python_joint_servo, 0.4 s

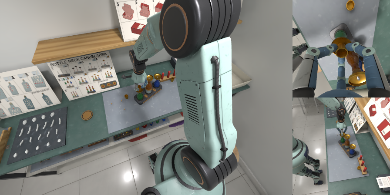R joints -8 26 107 1 40 47, 478 75 175, 4 3 -100, 77 -64 1, 23, tips 0 -19 146, 18 10 146, -16 10 146. Torso joints 306. Base. Head -20 57. Camera 36 186 746, 51 -19 -84, -35 -94 0
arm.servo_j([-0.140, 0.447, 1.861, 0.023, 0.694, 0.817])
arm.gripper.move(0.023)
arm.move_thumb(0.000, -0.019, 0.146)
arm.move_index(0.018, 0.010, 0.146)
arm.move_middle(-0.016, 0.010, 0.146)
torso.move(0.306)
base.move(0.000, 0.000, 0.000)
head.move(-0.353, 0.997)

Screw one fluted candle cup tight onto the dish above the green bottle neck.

arm.servo_j([-0.140, 0.442, 1.868, 0.026, 0.684, 1.778])
arm.gripper.move(0.008)
arm.move_thumb(0.000, -0.006, 0.141)
arm.move_index(0.000, 0.002, 0.136)
arm.move_middle(-0.001, 0.000, 0.138)
